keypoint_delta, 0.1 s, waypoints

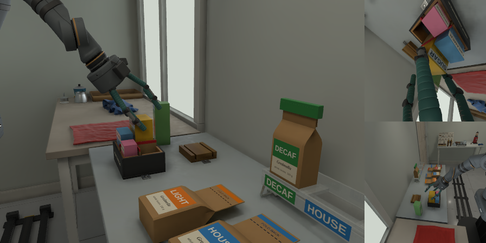R -114 193 769, 55 80 24, -74 60 -31, 89. Base. Camera 1113, 0 26 97, 100 0 0

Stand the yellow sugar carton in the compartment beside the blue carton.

R500500500505497502494505497 B500500500
